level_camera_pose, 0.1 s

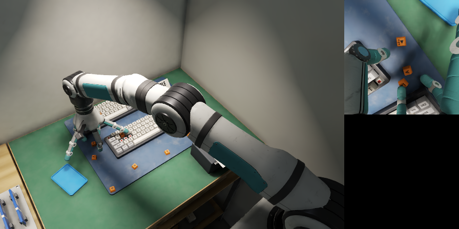R -241 855 597, 9 98 -16, -56 19 81, 73, tips 0 -45 147, 113 -36 129, 26 37 146, -26 35 146, -113 -37 129. Base. Camera 895, 4 75 65, 100 -5 0
R440714399509598484444519581073t500500500i500500500m500500500r500500500l500500500 B500500500

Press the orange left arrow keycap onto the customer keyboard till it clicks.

R440711399510598483444519581075t500500499r499502501l500499500
